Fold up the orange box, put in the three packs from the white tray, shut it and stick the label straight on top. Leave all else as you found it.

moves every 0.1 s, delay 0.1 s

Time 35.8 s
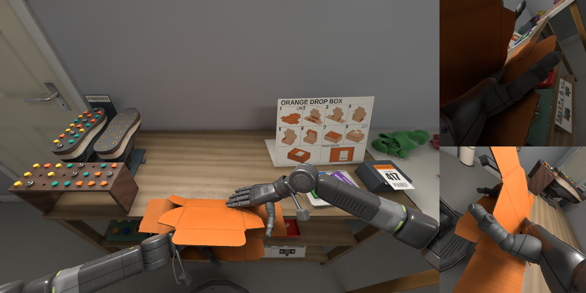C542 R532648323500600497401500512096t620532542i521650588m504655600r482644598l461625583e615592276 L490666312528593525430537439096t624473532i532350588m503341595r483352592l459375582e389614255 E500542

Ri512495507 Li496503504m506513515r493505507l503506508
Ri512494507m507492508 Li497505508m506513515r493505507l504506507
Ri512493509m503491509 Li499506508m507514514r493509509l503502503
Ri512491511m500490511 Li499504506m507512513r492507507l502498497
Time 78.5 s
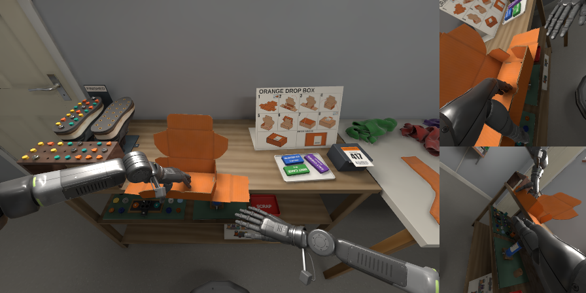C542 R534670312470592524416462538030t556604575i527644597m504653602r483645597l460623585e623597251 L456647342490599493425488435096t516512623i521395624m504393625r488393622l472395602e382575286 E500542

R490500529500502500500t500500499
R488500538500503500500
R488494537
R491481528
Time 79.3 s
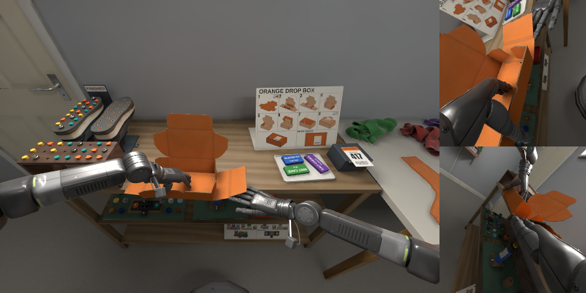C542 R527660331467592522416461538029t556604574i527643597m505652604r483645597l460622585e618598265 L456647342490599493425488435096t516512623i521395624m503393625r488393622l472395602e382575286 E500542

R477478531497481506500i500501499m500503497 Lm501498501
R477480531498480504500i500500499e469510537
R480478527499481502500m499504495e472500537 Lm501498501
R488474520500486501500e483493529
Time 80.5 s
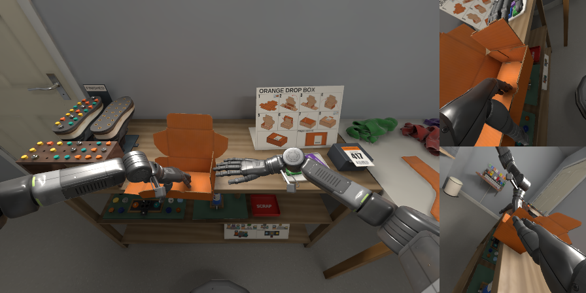C542 R516639347456590503410456505030t556604574i527643597m504655600r483645597l460622585e603597286 L456646342490599493425488435096t515513623i521395624m504393625r488393622l472395602e382575286 E500542

hold
Rm500498502
Rt504498501i500498502m500498502 Lm500501502
Rt520479513i498490511m500493507r500497503l500500501 Lt501498501
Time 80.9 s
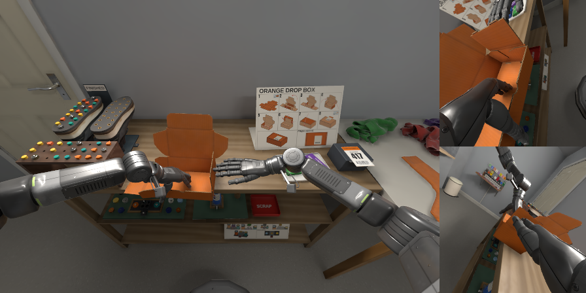C542 R516639347456590503410456506030t556603574i527643597m504654602r483645597l460622585e603598286 L456646342490599493425488435096t515513623i521395624m504393625r488393622l472395602e382575286 E500542

Rt520450532i496481518m500479516r502488511l502498503
Rt495423545i495473520m500464520r503482515l506491510
Rt451411537i497474515m500469513r504476516l510485514
Rt446435519i498482509m500480507r503475513l508488511
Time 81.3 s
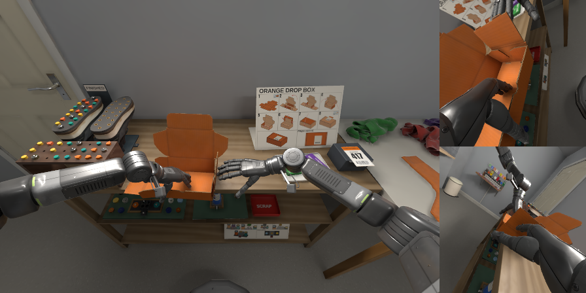C542 R516639347456590503410456506065t569541615i522619618m504624621r485630611l464617592e603598286 L456646342490599493425488435096t515512623i521395624m504393625r488393622l472395602e382575286 E500542

Rt459463502m500487503r502481508 Lm500501502
Rt483484497r501487505l502496503
Rt492493498m500494501r500496501l502497502
Rt496497499 Lt500501500m500502503
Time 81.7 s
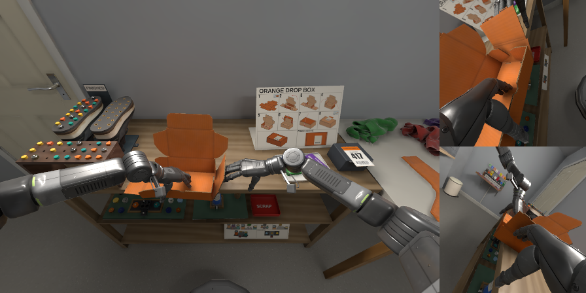C542 R516639347456590503410456506096t518489624i521606624m504607625r488605622l471605602e603598286 L456646342490599493425488435096t515511623i521395624m504393625r488393622l472395602e382575286 E500542

Rr500502499
hold
R499500501500500501500t500503501i500493501m500498499r500497500l500497501
R494497502501500506500t500508501i500487501m500493499r500491500l500493504
R488494502501500512500t500512502i500485501m500489500r500487500l500490505 Lm500501501
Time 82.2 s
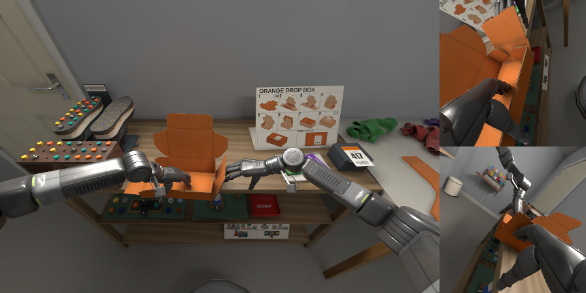C542 R516639347456590503410456505096t515488623i521604625m504604626r488606621l472602604e603598286 L456646342490599494425488435096t515513623i521395624m504394626r488393622l472395602e382575286 E500542

R485491502501500515500t500512500i500488500m500488500r500488500l500489504
R484491502501500515500t500511500i500489500m500488500r500488500l500490502
R484491502501501515500t500510500i500495500m500494500r500490500l500493501
R484492502501501515500t500505500i500497500m500495500r500495500
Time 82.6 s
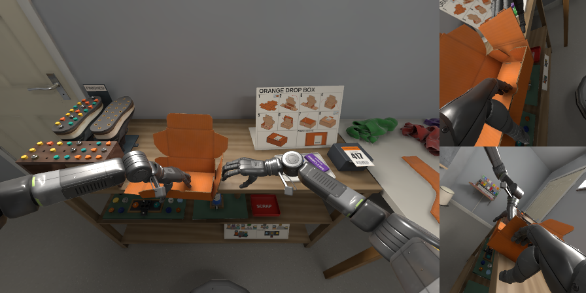C542 R510636347441581504419441505068t515503625i521586625m504588625r488590621l473587609e600604284 L456646342490599493425488435096t515512623i521395624m504394625r488393622l472395602e382575286 E500542

R485494502500500511500t500504500r500497500
R486497502t500503500e490504503
R486498502500500502500t500504500i500497500m500499500e493501504
R485498501500500502500t500511499i500493499m500497499e492502503
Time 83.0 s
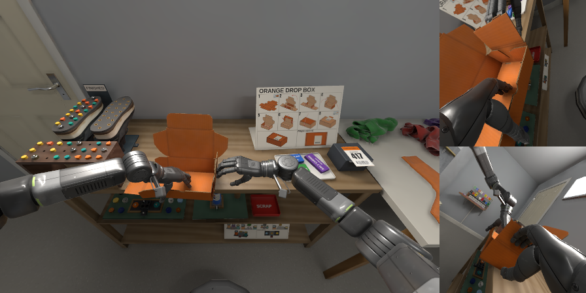C542 R504633348430571504429430505058t515510625i521583625m504582625r488584621l472585609e594609283 L456646342490599493425488435096t515512623i521395624m504393625r488393622l472395602e382575286 E500542

R484498501500500502500t500501500i501500500m500501500e491504503 Lt499500500
R484498502i500503500e491502505
R484500502500500499500e492500506
R482501502500500497500i500506501m499503501 Lt500499500
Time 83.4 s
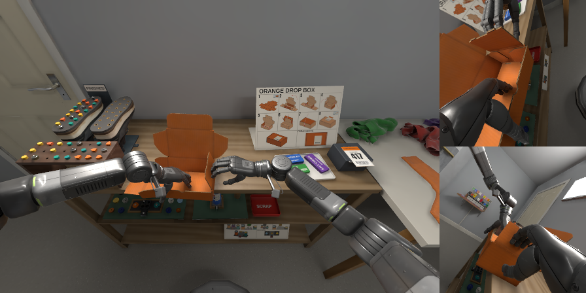C542 R498632348428569505431428505050t515514625i521578625m504580625r488583621l472585609e591610284 L456646342490599493425488435096t515512623i521395624m504394625r488393622l472395602e382575286 E500542

R481503502500500494500t500499500i500506501
R481505502499500491500i500506501m499503501
R483507502499500488500i500502500m500503501 Lt500501500
R485509501499500487500i500499500m500504501
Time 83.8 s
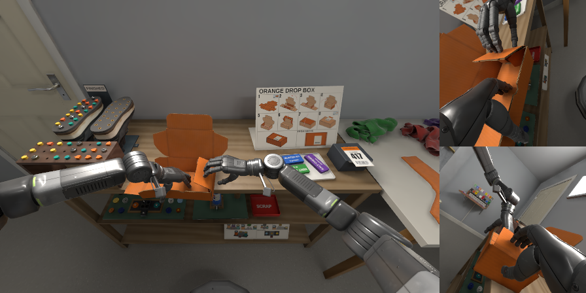C542 R492633349433574505426432505055t515512625i521584626m504581625r488583621l472585609e588608288 L456646342490599493425488435096t515511623i521395624m504394625r488393622l472395602e382575286 E500542

R490508501499500490500
Ri500498500
hold
Rm500499501 Lt501500500
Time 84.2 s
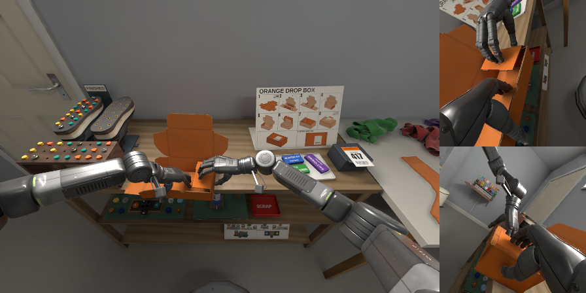C542 R488635349442581504419442506057t515512625i521582626m504585626r488583621l472585609e588604292 L456646342490599493425488435096t515513623i521395624m504394625r488393622l472395602e382575286 E500542

Ri500500499m501498500
hold
Rm501498500
Rm500498500
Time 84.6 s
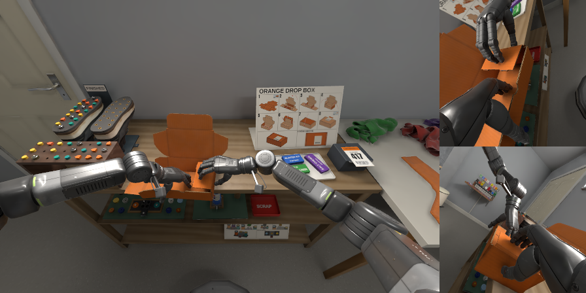C542 R488635349442581504419442506056t515512625i521582625m504584626r488583621l472585609e587604292 L456646342490599493425488435096t515512623i521395624m504394625r488393622l472395602e382575286 E500542

Rm500497500
Ri500500501
Rt500502500i500498501m500499500r500495500l500496500 L497508496
Rt500507499i500496500m500498499r500494500l500495500 L497502496
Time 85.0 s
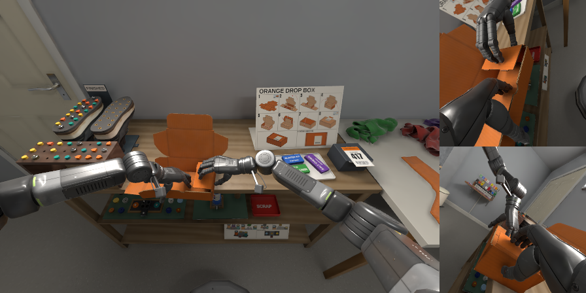C542 R488635349442581504419442506056t515512625i521582625m504583626r488583621l472585609e587604292 L456646342490599493425488435096t515512623i521395624m504394625r488393622l472395602e382575286 E500542

Rt500507499 L498494497
Rt500507500i500496500m500497500r500497500l500498500 L499486497
Rt500506500i500495500l500498500 L500474499
Rt500504500r500498500l500498500 L500460499m500500499e497482502
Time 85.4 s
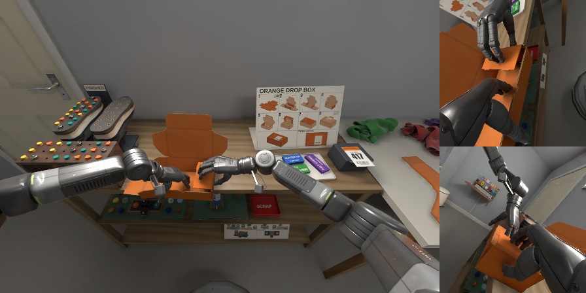C542 R488636348442582504419442506052t515515624i521581625m504583625r488578621l472580609e588604291 L456644340487599490425484436096t515512623i521395624m504394627r488393622l472395602e382574285 E500542

Rt500502500i500497500 L499449504501499499500e495478500
Rt500501500 L497442512503498497500e493475498
Ri500498500m500499500 L494440521505496495500
Rt500501500r499500500 L493440528507495493500
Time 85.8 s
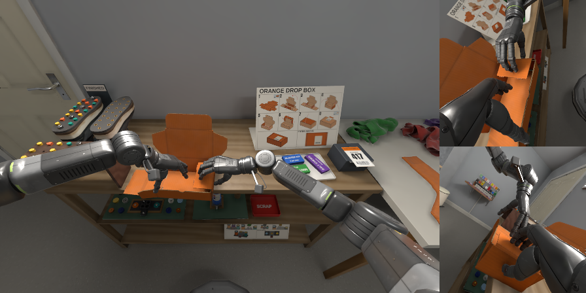C542 R488635348442582504419442506051t515515625i521581626m504582625r488577622l472578609e588604292 L455627342489599491426486435096t516512623i521395624m504394626r488393622l472395602e380566285 E500542

L491441531507494492500
Rt500500499i500499500 L491442531508494492500
Rr501500500 L491442531508493492500
L492442532508493492500e501485502
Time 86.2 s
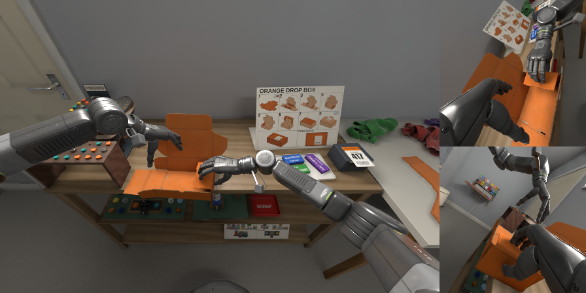C542 R489635348442582504419442506052t515514624i521581626m504582625r487577622l472578609e588604291 L452603354499600500430499428096t516512623i521395624m504394626r488393622l472395602e378560284 E500542

L497450537509492492500e506486508
Rt500500501 L506463546510490493500
L514484554509489494500
L517500559507490495500
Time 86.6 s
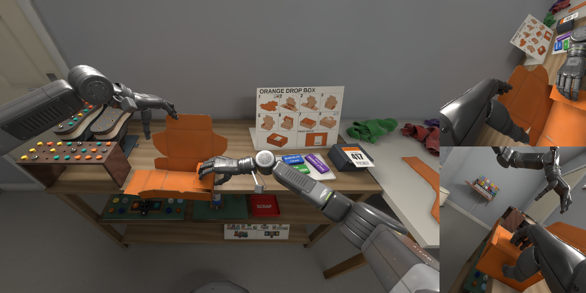C542 R489636348442582504419442506052t515514624i521581626m504582625r488577622l472578609e588604292 L451584370509599512439515422096t516512623i521395624m504394626r488393622l472395602e381555288 E500542

R501500499 L514518555505492496500
L509532547
R501499499 L504540528e519515515
R501498499500500501500 L501543504
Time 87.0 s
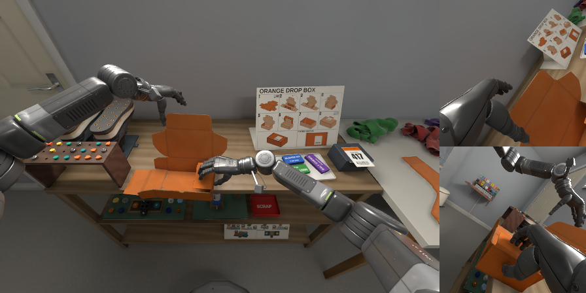C542 R488636348442582504419442506052t515514625i521581626m504582625r488577622l472578609e588604291 L456589392513597520449524417096t516512623i521395624m504394626r488393622l472395602e393559299 E500542

R502497499501500502500 L499533485
R502495499501500502500 L499513475
R502495499500499502500 L499493473
L499486469
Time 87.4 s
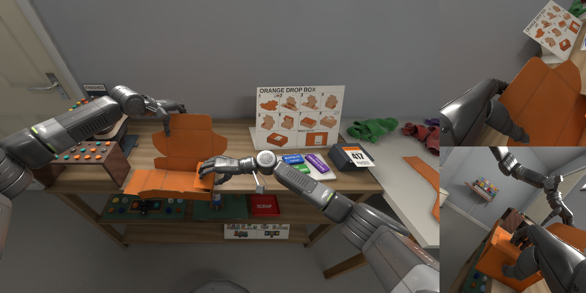C542 R489635348441580504420441505053t515514625i521581626m504582625r488577622l472578609e588605290 L456601390513597521449524417096t516512623i521395624m504394626r488393622l472395602e391563297 E500542

L498485467
L498486465
L498488465
L499491467
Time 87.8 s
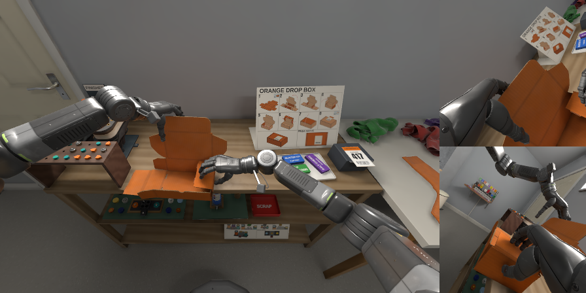C542 R489634348440580503420440505052t515514625i521581626m504582625r488577622l472578609e588605290 L455596378513597521449525417096t516512623i521394624m504394626r488393622l472395602e383561290 E500542

L499493471
L499495476
L500496483
L501498491
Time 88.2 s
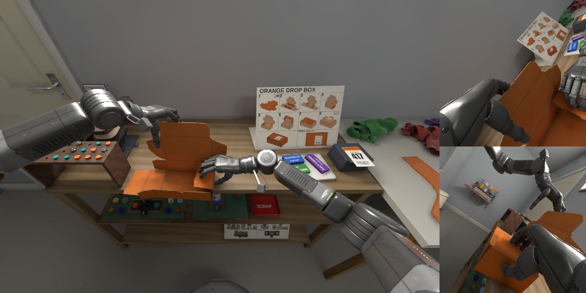C542 R489634348440580503420440505052t515514625i521581626m504582625r488577622l472578609e588605291 L454593366513597521449525417096t516512623i521394624m504394626r488393622l472395602e378560284 E500542

L501499497
hold
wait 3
R501499498 L501498498
R501499497
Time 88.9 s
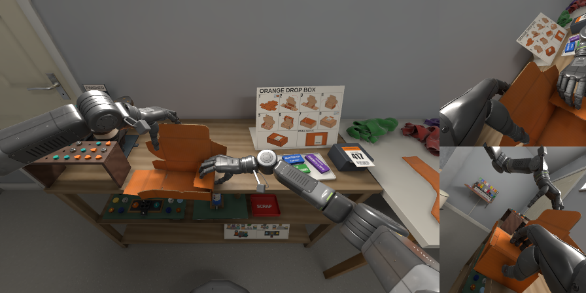C542 R489634348440580503420440505052t515514625i521581626m504582625r488577622l472578609e588605291 L454593364513597521449524417096t516512623i521394624m504394626r488393622l472395602e377560283 E500542

hold
L501499499
hold
hold
R499501499500500495500t500504500i500497500m500499500
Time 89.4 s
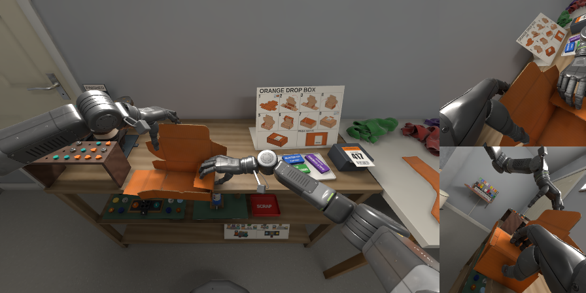C542 R489634348440580503420440505052t515514625i521581626m504582625r488577622l472578609e588605290 L454593364513597521449524417096t516512623i521394624m504394626r488393622l472395602e377560282 E500542

R496504499500500489500t500507499i500496499m500498499r500499500e501483514
R494506500499500484500t500508499i500495500m500497500l500499500
R494508500499500482500i500495500m500496500l500498500
R494509500499500481500i500494500m500496500
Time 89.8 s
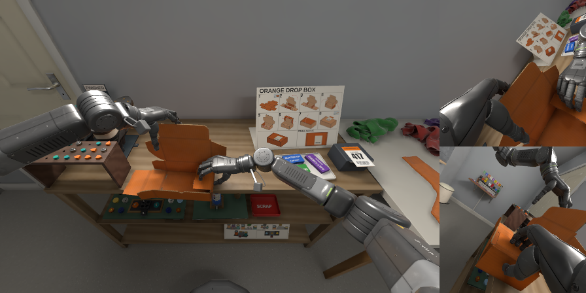C542 R488635348450586503414450505047t515518624i521579625m504581625r488576622l472577609e588600295 L454593364513597521449524417096t516512623i521394624m504394626r488393622l472395602e377560283 E500542

R495509500499500481500i500493499m500495499l500498500 L501499499
R497509499499500482500t500503500i500493499l500497500 Le500496500
R499509499499500482500t500504500m500498500
R501509499499500483500t500505499m500498500l500497500
